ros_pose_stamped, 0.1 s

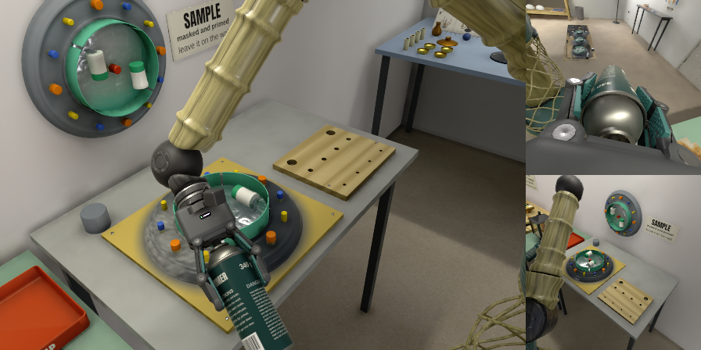R 665 91 180, -53 70 -48, 84 53 -15, 64. Base. Camera 577 494 691, 9 -80 -59, -100 -9 -3
pose: {position: {x: 0.6649, y: 0.0906, z: 0.1804}, orientation: {x: -0.449, y: -0.735, z: -0.186, w: 0.473}}
gripper: {position: 0.0643}
base: {forward: 0.0000, left: 0.0000, turn_left: 0.000}

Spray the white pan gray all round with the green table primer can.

pose: {position: {x: 0.6932, y: 0.0971, z: 0.1807}, orientation: {x: -0.468, y: -0.722, z: -0.198, w: 0.469}}
gripper: {position: 0.0547}
base: {forward: -0.0001, left: 0.0000, turn_left: 0.000}
